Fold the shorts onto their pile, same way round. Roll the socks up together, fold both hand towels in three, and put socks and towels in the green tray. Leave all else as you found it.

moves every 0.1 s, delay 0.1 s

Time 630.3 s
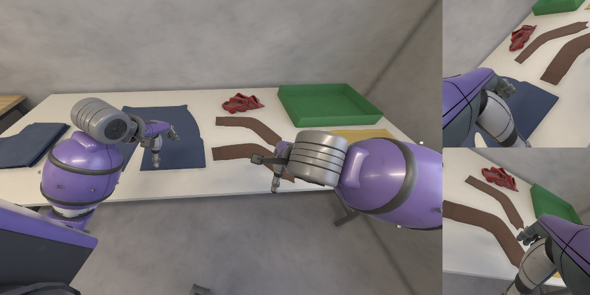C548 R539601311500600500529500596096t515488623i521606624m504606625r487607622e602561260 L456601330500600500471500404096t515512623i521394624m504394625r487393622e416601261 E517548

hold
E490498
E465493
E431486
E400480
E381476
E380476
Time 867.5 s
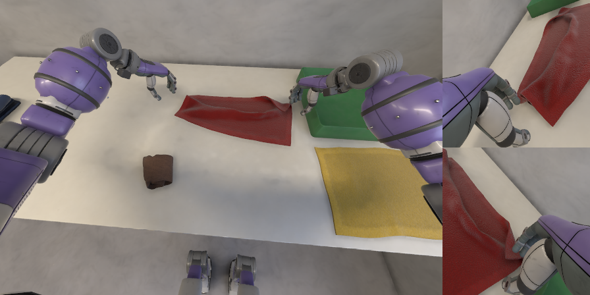C558 R566603349500600502465498594046t515517624i521577625m504578625r488578622e604572258 L448604368502600501428502431045t515483624i521423625m504422625r487422621e410570283 E505558

R491510473 L510511493501496499500t500501500
R491512475 L509511493501497499500e496506492
R492513478501500501500 L509512493501497499500
R493513482 L508513494501497499500
R494515484 L508515495501497499500
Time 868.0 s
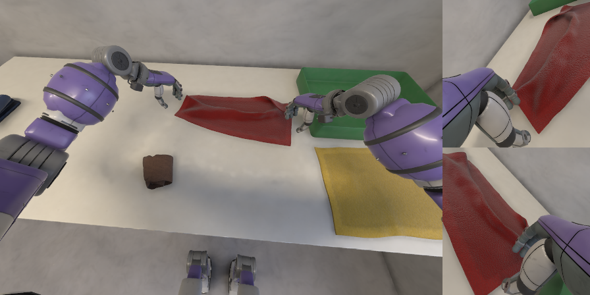C558 R561609336499600504465495594046t515516624i521577625m504578625r488578622e608575247 L453610364503600503432504427046t515483624i521423625m504422625r487422621e408574278 E505558

R494518486501500500500 L507517495501498499500
R495521488 L506519496501498500500
R497524490501500501500 L505521496501498499500
R498522494 L504518497501498499500
R499517497 L502514498
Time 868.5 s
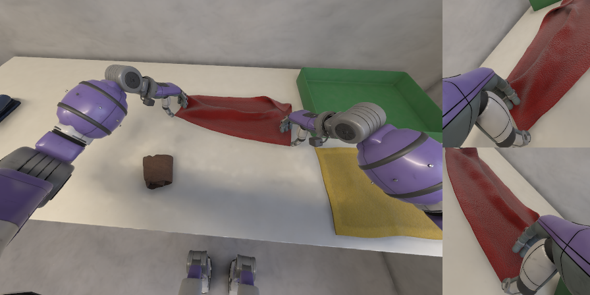C558 R559618330498600506465494594046t515516624i521577625m504578625r488578622e608577241 L457619362504600505435506424046t515483624i521423625m504422625r487422621e409578275 E505558

R499509499 L501508499
hold
hold
Rt500502500i500498500m500498500r500497500 Lt500498500i500502500m500503500r500503500
Rt500504500i500496500m500495500r500495500 L500502500499500501500t500495500i500504500m500505500r500505500
R500502500499500499500r500495500
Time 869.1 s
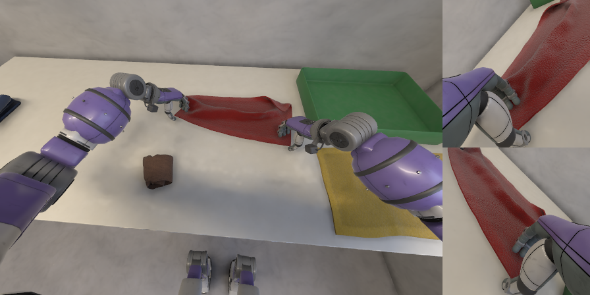C558 R559622329498600506465493594045t515517624i521576625m504577625r488577622e608579240 L457622362504600505436507424045t515483624i521423625m504424625r487423621e410579275 E505558

Ri500496500m500495500r500495500 L500502501i500504500m500505500r500505500
Rt500504500i500496500m500495500r500494500 L500502501499500500500t500496500i500504500m500505500r500505500
R500503500499500500500i500496500r500494500 Lt500496500i500504500r500505500
Rt500504500i500496500m500495500r500494500 L500503500499500501500t500496500i500504500m500505500r500505500
R499503500499500500500t500504500i500496500m500495500r500494500 Lt500496500i500504500m500504500r500505500
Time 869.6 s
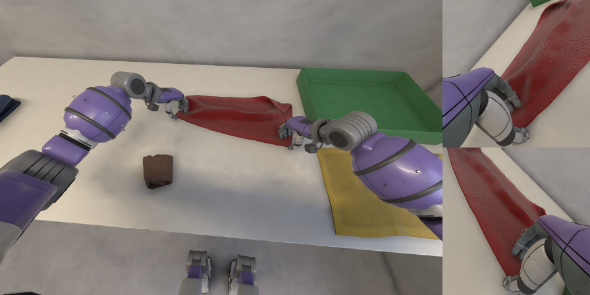C558 R559622329498600505465495594035t515520624i521570625m504570625r488568622e607579241 L457622362504600504436505423033t515478624i521429625m504431625r487431621e410579275 E505558

R499503500499500500500t500504500i500496500r500494500 L500503500499500501500t500495500i500504500m500504500r500505500
R500503500498500499500t500504500i500496500m500495500r500494500 Lt500495500i500504500m500504500r500505500
R500503500t500505500i500496500m500496500r500494500 Lt500495500i500504500m500504500r500505500
R500503500499500500500t500505500i500496500m500496500r500494500 Lt500495500i500504500m500504500r500505500
Rt500505500i500496500m500496500r500494500 Lt500495500i500504500m500504500r500505500
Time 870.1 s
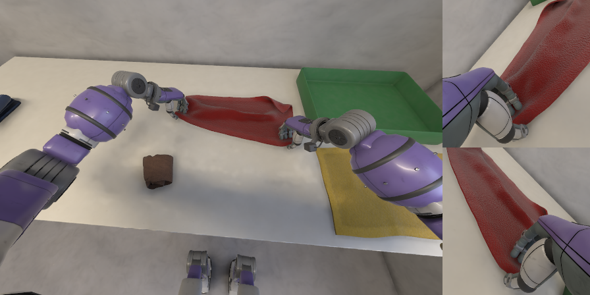C558 R558622329499600504465496594024t515525624i521565625m504563625r488559622e607579241 L457622362503600504436505423022t515472624i521435625m504437625r487439621e410579276 E505558

Rt500505500i500496500m500496500r500494500 Lt500495500i500504500m500504500r500505500
Rt500505500i500496500m500496500r500494500 Lt500495500i500504500m500504500r500505500
Rt500505500i500496500m500496500r500494499 Lt500495500i500504500m500504500r500505500
Rt500505500i500496500m500496500r500494499 Lt500495500i500504500m500504501r500505500
Rt500505500i500496500m500496500 Lt500495500i500505500m500504501r500505500
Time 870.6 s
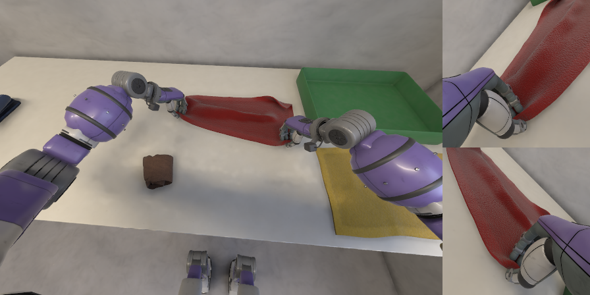C558 R558622329499600504465496594011t515532624i521560625m504558625r488550622e607579241 L457622362503600504436505423009t515465625i521440625m504442625r487446622e410579276 E505558

Rt500505500i500496500m500496500r500498500 Lt500495500i500505500m500504500r500505500
Rt500505500i500496500m500496500 Lt500494500i500505500m500505500r500505500
Rt500506500i500495500m500495500 Lt500493500i500506500m500505500r500503500
Rt500507500i500494500m500495500 Lt500492499i500507499m500506499
Rt500509499i500494499m500494499 Lt500496499i500508499m500501499
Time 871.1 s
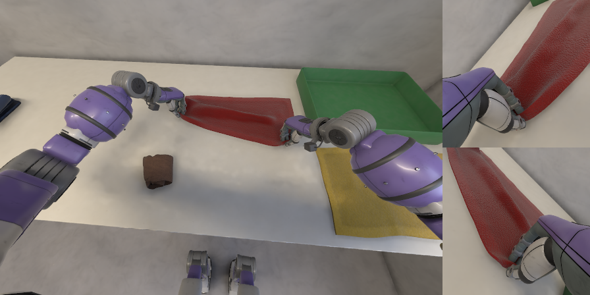C558 R558622329499600504465496594005t515535626i521556626m504554626r488547622e607579241 L458622362503600504436505423002t515462626i521444627m504446626r487453622e410579276 E505558

Rt501518495i500491497m500495498 Lt501482494i499511496m500506497
Rt503534485i499482492m501490495 Lt503467485i498519492m501511495
Rt506546474i498474487m501485492 Lt506454474i497526486m501515492
Rt506546473i497474486 Lt507454473
R500504499 L498503500
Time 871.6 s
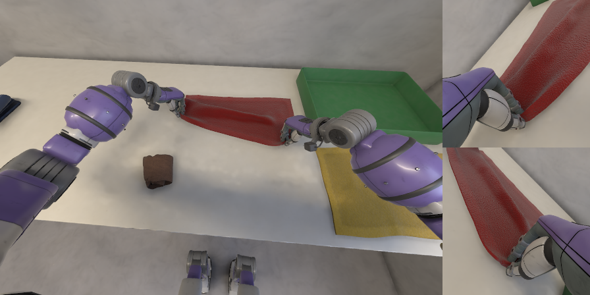C558 R558622329499600504465496594001t516538626i522554626m507554626r488547622e607579241 L457622362503600504436505423000t515461626i520446626m507447626r487453622e410579276 E505558

R500499500 L500497500498499501500
R501493502497500499500i497474487 L500489500497498502500
R501483506497500499500 L501477502498498502500t505455474
R502475508498500499500 L501469503498498501500
R503469510 L502464502499497501500
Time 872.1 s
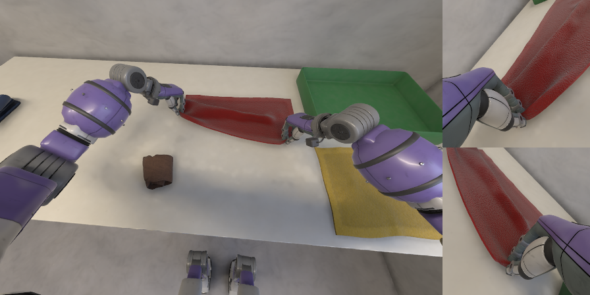C558 R559617330500600501465499594001t517538626i521555626m509553626r488547622e607577245 L458615362501600501438501422000t516461626i522446626m509446626r487453622e410576278 E505558

R504468512499500500500 L502464502499496501500m496515492
R505466515 L501463502500496500500
R505466517500501500500 L501463502500496499500
R505465518501502500500 L501464502500495499500
R505466518501502500500 L502465502501495499500
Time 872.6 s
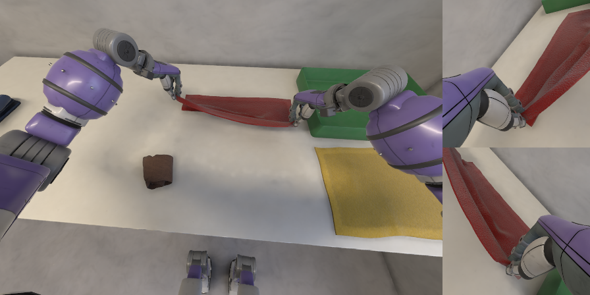C558 R561600338500600500466500594001t517538626i521555626m509553626r488547622e607571255 L458596363501600500444501417000t515461626i522446626m505446626r487453622e410570283 E505558

R506466520502503501500 L503466502502495499500
R506464521503503501500 L502467502502495499500
R506466521503503501500 L502470501502495499500
R506469520504503501500 L501474501503495498500
R506475518504503501500 L501479500503496498500
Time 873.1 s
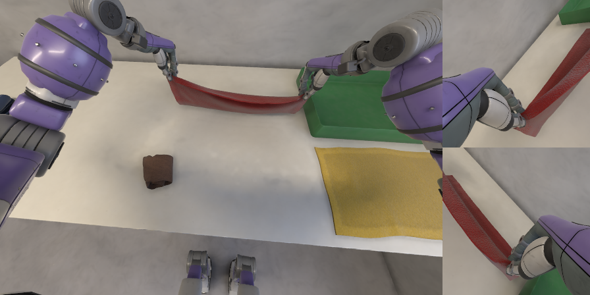C558 R564581349498600505471495596001t517538626i521555626m509553626r488547622e604565265 L459579364502600504452505413000t515461626i522446626m505446626r487453622e410565286 E505558

R504481514503502500500 L501484500503497499500
R502490507502501500500 L501492500
hold
L500500500500500499500
hold
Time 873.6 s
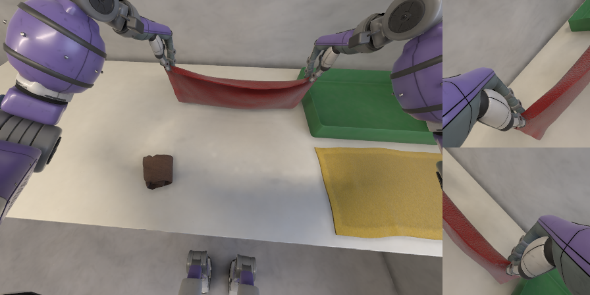C558 R566574354498600509473491596001t516538626i521555626m509553626r488547622e603563267 L460573365504600508455508411000t515461625i522446626m505446626r487453622e410564287 E505558

R500500500
hold
hold
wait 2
R500503496498500499500 L499503495498499501500
R499506491496500499500 L499507490497498502500
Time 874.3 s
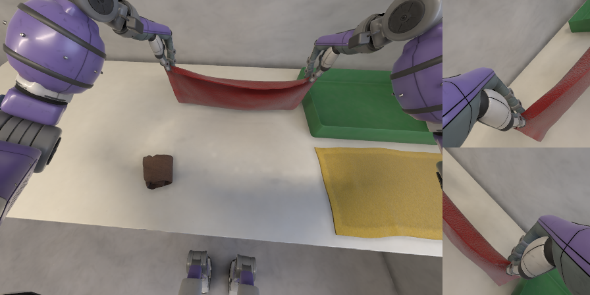C558 R566575353498600508473492596001t516538626i521555626m509553626r488547622e603563267 L460574364504600507455508411000t515461625i522446626m505446626r487453622e409564286 E505558

R499510486495500499500 L499511484496498503500
R499513483494500498500 L500514480494498503500
R499516481493500498500 L499518477493497503500
R498518480492500498500 L499520476492497503500
R498519480492500498500 L499521477492497503500e493504492
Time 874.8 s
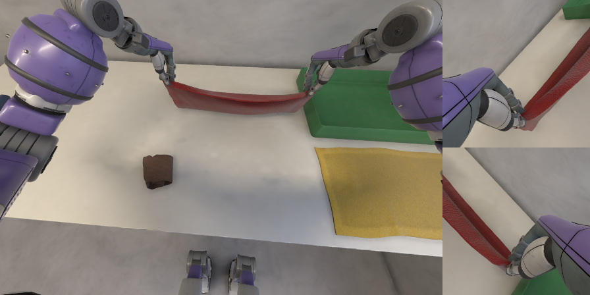C558 R565581345501600498473502596001t516538626i521555626m509553626r488547622e604564264 L459581354499600498459498409000t515461626i522446626m504446626r487453622e407566283 E505558

R499520480492500498500e505501492 L499521478492497503500
R498521481492500498500 L499522479493497503500
R498522482492500498500 L499523480493497503500
R498524482492500498500 L499525481492498503500
R499525483492500498500 L499525482492498503500
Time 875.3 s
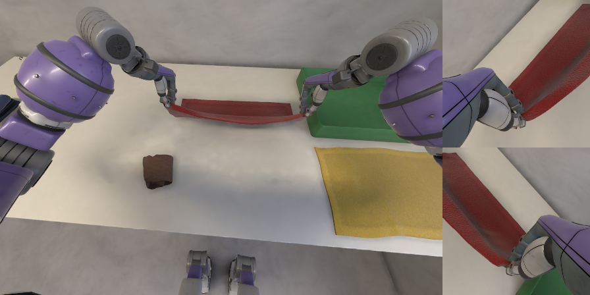C558 R564593333505598482474518595001t516538626i521554626m509553626r488547622e606567260 L459594341494598483465482408000t515461626i522446626m504446626r487453622e404570278 E505558

R499526484492500498500 L499526482492498503500
R498527484493500498500 L499527483493497503500
R498526485493500498500 L499526484493498503500
R499524487494500498500 L499523487494498502500
R499521490495500499500 L499520490495498501500
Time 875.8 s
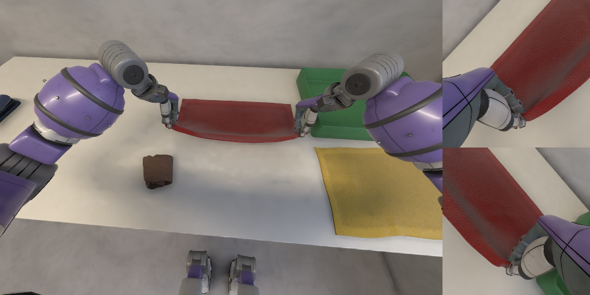C558 R564606325508595471475530592001t516538626i521554626m509553626r488547622e606570257 L458606333490595471470469410000t515461626i522447626m504446626r487453622e404573275 E505558

R499515493497500499500t505545474 L500515493497499501500
R500508497 L500508496
R500503499499500500500
hold
hold
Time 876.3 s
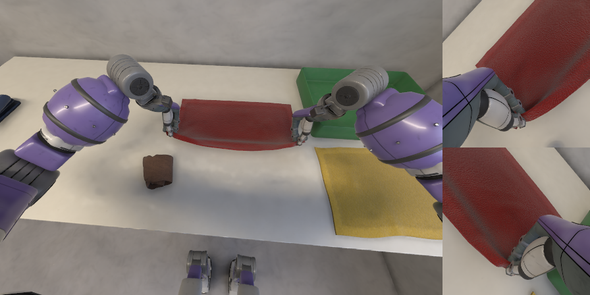C558 R563611322509594467475535590001t517538626i521554626m509553626r488547622e606572255 L458611330490594467471466411000t515461626i522447626m504447626r487453622e404575273 E505558

hold
hold
hold
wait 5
R500504499501500500500 L500504499
R500509498 L500510498
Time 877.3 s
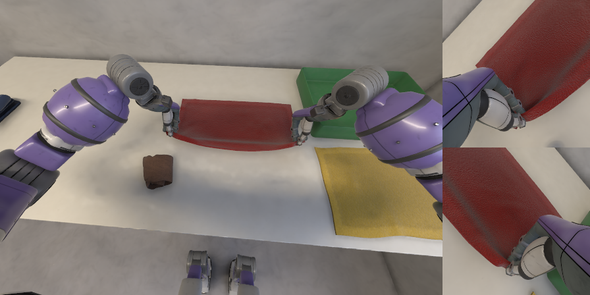C558 R563612322509594467475534591001t517538626i521554626m509553626r488547622e606572255 L458612330490594468471466411000t515461626i522447626m504447626r487453622e404576273 E505558

R500515497502500500500 L500516496501500499500
R500519497502500501500 L499519496502500499500
R500518497502500501500 L499517496502500499500
R501512498 L500512497502500500500
R500506500 L500506499
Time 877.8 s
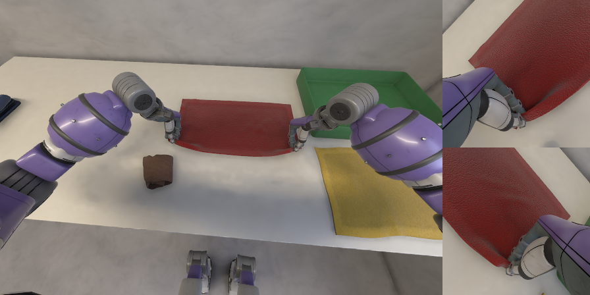C558 R564620321508595470475531592001t517538626i521554626m509553626r488547622e606575251 L458620328491595470471469410000t515461626i522447626m504447626r487453622e403578268 E505558

R500502500
hold
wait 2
R500498499501500500500t504539479i498479489m496489494r500503501 L500498499501500499500t505461479i497520490m500511494r500497500
R500496499502500500500t501516492i500496496m496503498r500509500 L500496498502500499500t502485492i499502497m500497498r499488501
R501495498503500501500t499490498i500514499m498516500r499527502 L500495498503500499500t500511498i499485499m500487499r499478502
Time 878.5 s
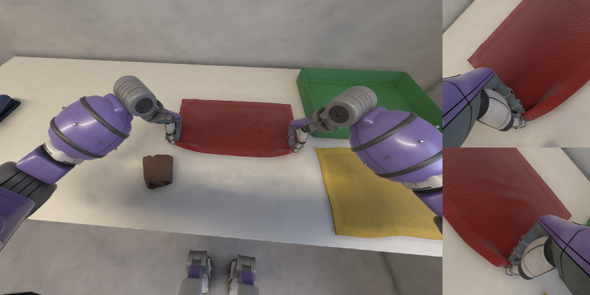C558 R563620321508595470475531592001t516538626i521554626m508553626r488548622e606575250 L458620328491595471471470409000t515461626i522446626m504446626r487453622e402578268 E505558

R501495498503500501500t499480500i499518500m499516500r500520500 L500495498t500520499i499484499m501483499r500477501
R501495498503500501500t499477500i499520500m499518500 L500495498502500499500t500525500i499480499m500481500r501486499
R500495498503500501500t499485500i499512500m499510499r501507498 L500495498503500499500t500516500i499488500m500489500r501491498
R500495498503500501500t500496500i500504500m499505500r500505499 L499495498503500499500t500505500i500495500
R500495498t500501500i500499500 L499495498503500499500
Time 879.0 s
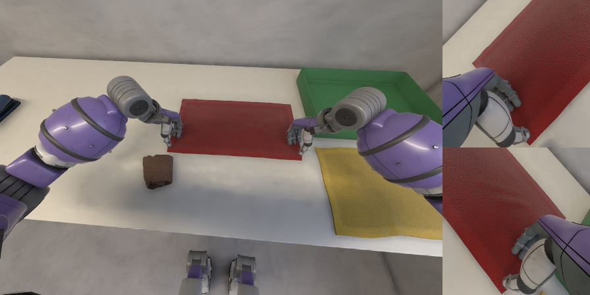C558 R564617320507597476474525593043t515518624i521576625m504575625r488572622e609573247 L458617327493597476470475408042t515482624i521424625m504425625r487427622e400577265 E505558

R501495498502500501500 L500495498503500499500r500499500
R501495498503500501500m500499500 L500495498m500501500
L500497499501500500500
hold
R499500500
